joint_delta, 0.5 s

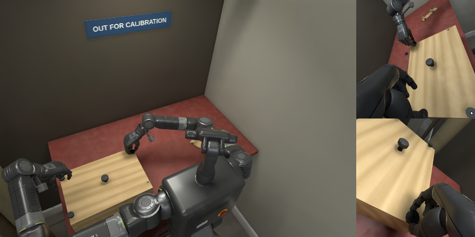R joints 77 9 -77 78 86 -62 -21, 470 120 960, 0 0 -100, 9 100 0, 10, tips 9 29 124, 21 62 125, 7 45 70, -10 43 61, -21 41 56. L joints 82 93 -63 91 124 -91 -61, 337 480 1102, 0 0 -100, -41 91 0, 28, tips 15 -17 124, 15 -77 126, 7 -43 74, -10 -40 66, -22 -39 60. Torso joints 318. Base. Camera -318 369 2026, 59 -41 -69, -49 -87 9

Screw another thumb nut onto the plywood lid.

R500500500501500500501508t508494500i494507500m500500500r500500500l501500499 L500500500500500500500501t500500500i500500500m500500500r500500500l500500500 B500500500
